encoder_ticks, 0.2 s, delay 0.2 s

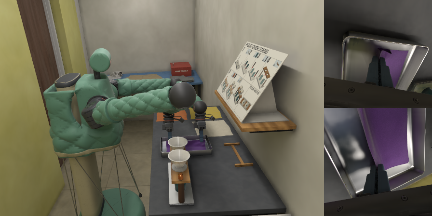R joints 114 32 -124 137 93 -83 101, 489 -141 862, -2 -37 -93, -5 -93 37, 3. L joints 84 23 -91 105 -92 68 -101, 690 -149 859, -2 -36 -93, -5 -93 36, 2. Torso joints 579. Base. Camera 398 -1450 1626, 4 93 -38, 100 -6 -6
3340,2413,639,3604,3106,1106,3195,3,3009,2305,1014,3242,1000,2817,896,2,579,0,0,2048

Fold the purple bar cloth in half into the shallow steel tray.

3325,2382,633,3592,3100,1118,3215,6,2996,2326,1010,3252,991,2800,887,0,579,0,0,2048
